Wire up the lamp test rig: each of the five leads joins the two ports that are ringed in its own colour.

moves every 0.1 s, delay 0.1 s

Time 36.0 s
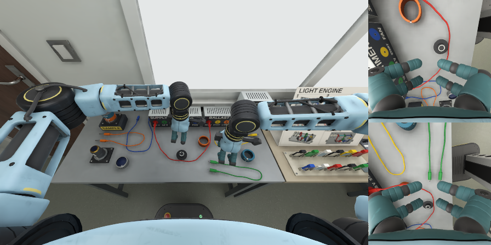C552 R538616302500600500483500401023t519481609i519520609m481519609r481480610e607540280 L495616323500600500482500402023t519520609i519480609m481480609r481519609e422552302 E500552

hold
hold
hold
hold
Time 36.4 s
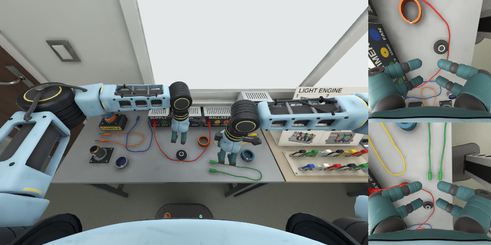C552 R538616302501600500483500401023t519481609i519520609m481519609r481480610e608540280 L495616323500600500482500402023t519520609i519480609m481480609r481519609e422552302 E500552

hold
R500514499
R501530498
R502551498500501500500
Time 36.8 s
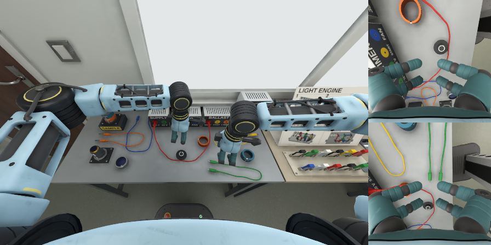C552 R538620303501600500483500401023t519481609i519520609m481519609r481480610e607542281 L495616323500600500482500402023t519520609i519480609m481480609r481519609e422552302 E500552

R503563498
R503566498e490528513
R502561498501501501500e489525511
R501549498
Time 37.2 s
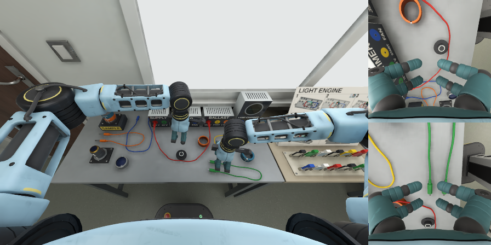C552 R539641302501600499482500402023t519481609i519520609m481519609r481480610e604551285 L495616323500600500482500402023t519520609i519480609m481480609r481519609e422552302 E500552

R500538498
R500522498
hold
R500507498m500501501
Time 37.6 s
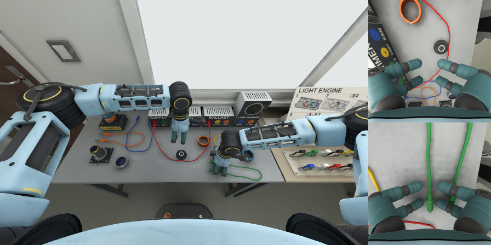C552 R539650303500600501481500402022t519481608i519519608m481518608r481481608e603555287 L495616323500600500482500402023t519520609i519480609m481480609r481519609e422552302 E500552

Rt500499501m500502501
hold
Ri500501502m500502502
Rt500499502m500503502
Rt500498502
Ri500501503m500503503r500499502
Rt500498503m500503503
